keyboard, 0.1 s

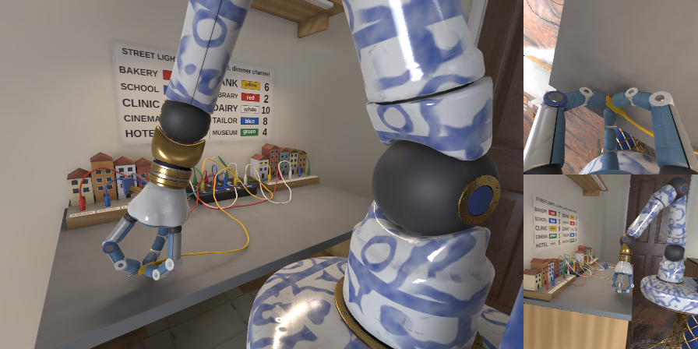R -178 254 336, -25 96 -15, 82 29 49, 11, tips 0 -16 132, 11 5 132, -11 5 131. Base. Camera 279, 1 25 97, 100 -4 0

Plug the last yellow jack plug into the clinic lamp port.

> r5 x11
